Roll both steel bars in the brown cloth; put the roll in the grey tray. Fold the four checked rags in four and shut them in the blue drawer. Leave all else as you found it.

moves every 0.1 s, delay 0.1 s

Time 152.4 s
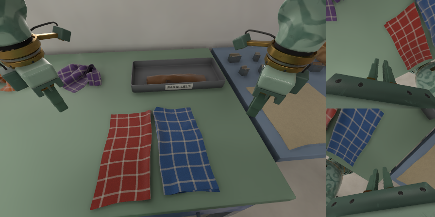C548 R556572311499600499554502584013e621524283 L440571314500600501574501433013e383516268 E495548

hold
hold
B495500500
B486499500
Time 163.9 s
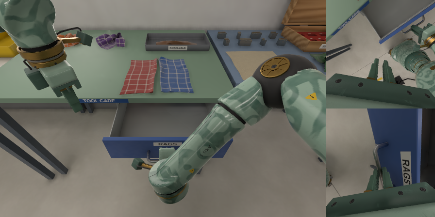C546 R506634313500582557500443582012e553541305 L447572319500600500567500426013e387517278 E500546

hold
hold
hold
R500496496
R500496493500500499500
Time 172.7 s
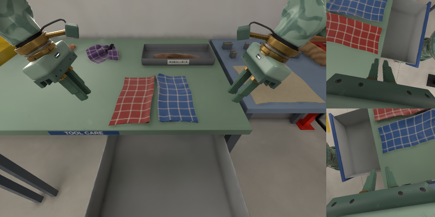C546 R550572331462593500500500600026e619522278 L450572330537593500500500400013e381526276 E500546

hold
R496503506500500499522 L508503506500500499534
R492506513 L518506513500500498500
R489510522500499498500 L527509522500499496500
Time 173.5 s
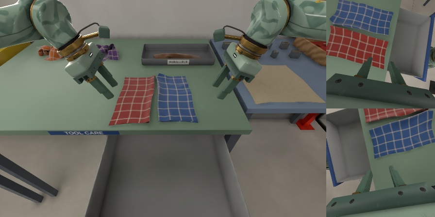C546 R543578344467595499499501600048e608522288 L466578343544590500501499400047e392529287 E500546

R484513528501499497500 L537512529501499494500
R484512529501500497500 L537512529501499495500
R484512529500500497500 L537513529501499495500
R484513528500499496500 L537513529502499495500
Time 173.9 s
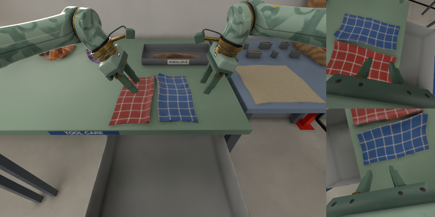C546 R536584356472596499498500600048e594525297 L482583355550586500502499400047e407535297 E500546

R484515526501499496500 L536514528502499495500
R484515521 L530515522501499496500
R485516517 L523516517
R486517513 L518516514
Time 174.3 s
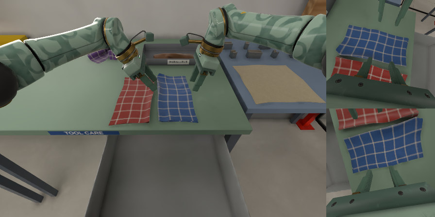C546 R529590367476597498497501600048e577530304 L495590366556583501503499400047e424541304 E500546

R487517510 L515517512
R490514507 L511514509
R493510504 L508510505
L504504503
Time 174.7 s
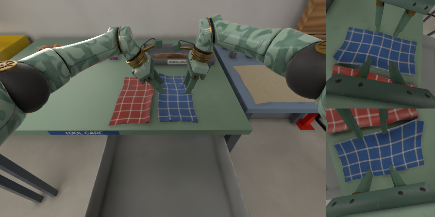C546 R525597371476597499497501600048e566536306 L501597370556583501503499400047e436545305 E500546

R499501500
hold
hold
R500502500 L500503500
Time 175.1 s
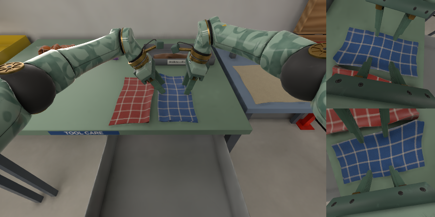C546 R524598371476597499497500600048e565537306 L502598371556583502503500400047e439545305 E500546

R501506501 L501507500
R502510501 L503512501
R502512501 L503514502
R502510501 L502512502
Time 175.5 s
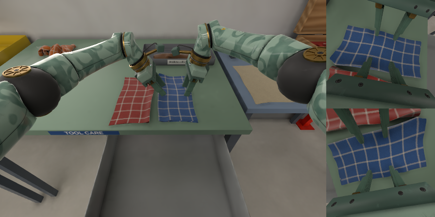C546 R525601372476597499497500600048e564539306 L503602371556583502503500400047e440547305 E500546

R501507500 L501509501
R500505499 L500506500
R500505499 L501504499
R500504500 L501503499
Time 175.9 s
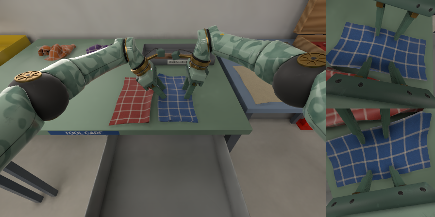C546 R525605372476597499497500600048e563541306 L503606372556583502503500400047e444550305 E500546

R500502500 L500502499
R500501499
hold
L500501500
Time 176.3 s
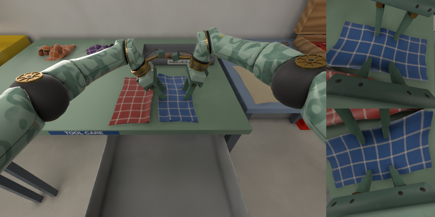C546 R525605372476597499497500600048e563542306 L503606372556583502503500400047e444550305 E500546

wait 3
L500502500
hold
R500501500 L500502500500500500500
hold
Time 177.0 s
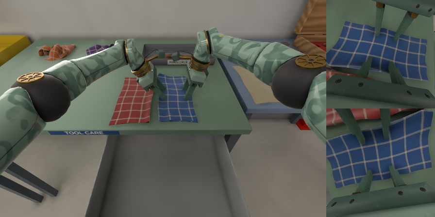C546 R525605373476597499497500600048e563542306 L503606372556583502503500400047e444550305 E500546

hold
R500501500500500499490 L500502500500500500490
R500501500500500499490 L500502500500500500490
R500501500500500500490 L500502500500500500490
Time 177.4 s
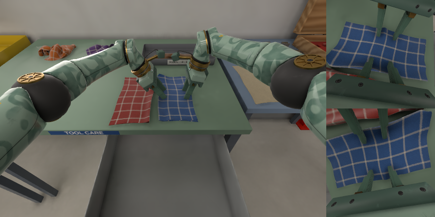C546 R525606373476597499497500600038e563542306 L503606372556583502503500400038e444550305 E500546

R500501500500500500490 L500502500500500500490
R500501500500500500490 L500502500500500500490
R500501500500500500490 L499502500500500500490
R500501500500500500490 L499502500500500501490
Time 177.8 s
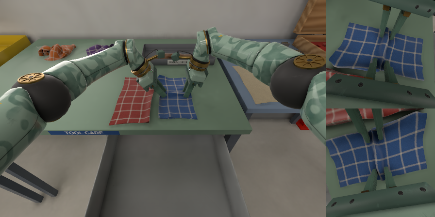C546 R525605373476597499497500600018e563542306 L503606372557582502503500400018e444551305 E500546

R500501500500500500491 L499502499500500501491
R500501500500500500494 L500502500500500500494
R500501499500500500494 L499502500500499500495
R501501500500500500495
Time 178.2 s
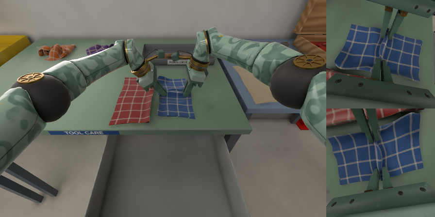C546 R525605373476597499497500600011e563542306 L504606372557582502503500400004e444551305 E500546

R501501500500500500495 L499502500500500501500
R501501500500500500495
R501501500 L499502500500500501490
hold
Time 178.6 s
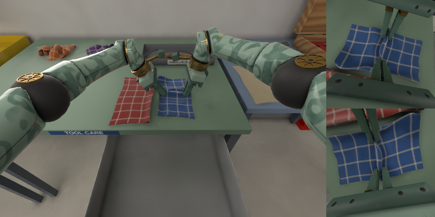C546 R525605373475597499497500600010e563542306 L504606372556583502503500400003e444551305 E500546

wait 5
R501498500 L498500500
R501496500 L498497500
R501493500500500499500 L499493500
R500490499 L500489499
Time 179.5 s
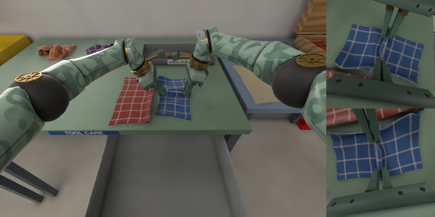C546 R525605372476597499497500600010e563541306 L503606372556583502503500400003e443550305 E500546

R500488499 L500488499
R500487499 L499488499
R500483499 L499484499
R500479499 L500478498
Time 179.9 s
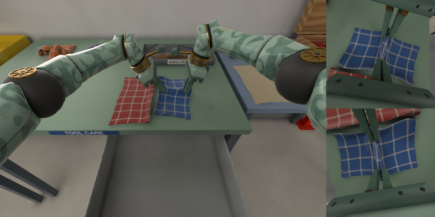C546 R525600372476597499497500600010e563539306 L503602372556583502503500400003e442548305 E500546

R501476498 L500475498
R501476498 L500476498
R500476498 L500476498
R500477499 L500476498
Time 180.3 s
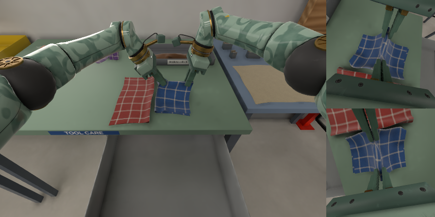C546 R525591372476597499497500600010e565533306 L503592372556583502503500400003e440542306 E500546

R500476499 L499476498
R500476498 L500476498
R500476498500501500500 L500476498
R500477498 L500476499
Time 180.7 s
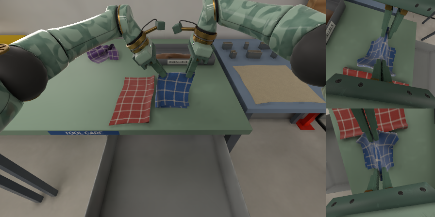C546 R525581372476597499497500600010e564528305 L503582371556583502503500400003e439537306 E500546

R500476499 L500477498
R500477499 L500477498
R500482498 L499481499
R500488498 L500487499
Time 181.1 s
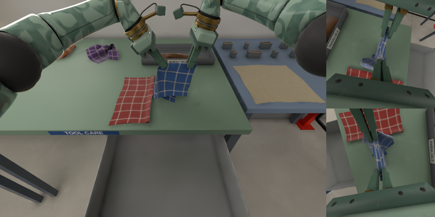C546 R525571371476597499497500600010e562523304 L503572371556583502503500400003e439532305 E500546

R501493499 L500494499
hold
hold
hold
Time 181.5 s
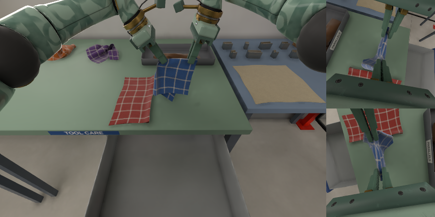C546 R525568371476597499497500600010e561522304 L503569371556583502503500400003e440530305 E500546

hold
hold
hold
hold
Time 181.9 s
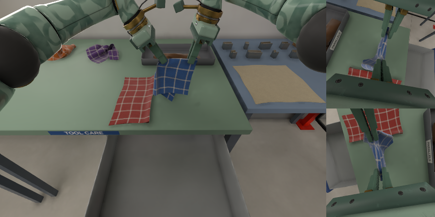C546 R525568371476597499497500600010e561522304 L503569371556583502503500400003e440530305 E500546

hold
hold
R499498497500500503500 L499494496499500502500
R498495494500500506500 L498489492499500504500
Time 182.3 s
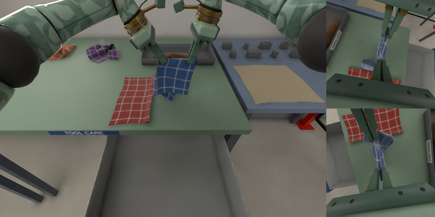C546 R525568371476597499497500600010e561522304 L503569371556583502503500400003e440530305 E500546

R497492489499500509500 L498484488500500506500
R496491486499500512500 L497481486500500507500
R494493486500500513500 L496482486500500508500
R494496487500499513500 L496486486499500508500
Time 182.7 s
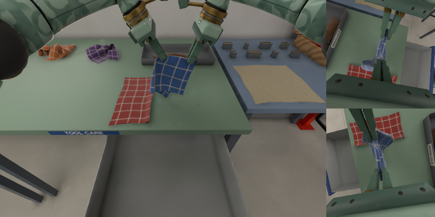C546 R524565368465594499497500600010e572521303 L502563367549587502503500400003e438524304 E500546

R493498487499499514500 L496489487499500508500
R493498488499500514500 L496490489500500508500
R493499488499500514500 L497491488500501508500
R493500488499500513500 L497490488499501508500
